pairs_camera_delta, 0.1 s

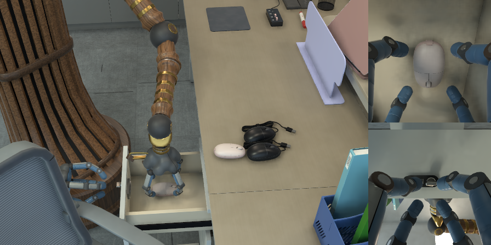R -292 221 1563, 98 9 16, 8 -99 6, 40, tips 0 -30 179, 30 0 178, 0 30 179, -29 0 179. L -74 223 1623, 2 74 67, -75 -43 50, 97, tips 0 58 179, 57 0 179, 0 -59 179, -58 0 179. Camera 1818, -2 -74 -67

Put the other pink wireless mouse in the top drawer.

R: position x=+0 y=+0 z=+0 thumb thumb_x=+0 thumb_y=+0 thumb_z=-1 index index_x=+1 index_y=+0 index_z=+0 middle middle_x=-1 middle_y=-1 middle_z=+0 ring ring_x=+0 ring_y=+0 ring_z=+0 | L: position x=+2 y=-31 z=-31 rotation rx=+0.2 ry=-0.1 rz=+0.0 grip=-1 thumb thumb_x=+0 thumb_y=+0 thumb_z=+0 index index_x=+0 index_y=+0 index_z=+0 middle middle_x=+0 middle_y=+1 middle_z=+0 ring ring_x=+0 ring_y=+0 ring_z=+0
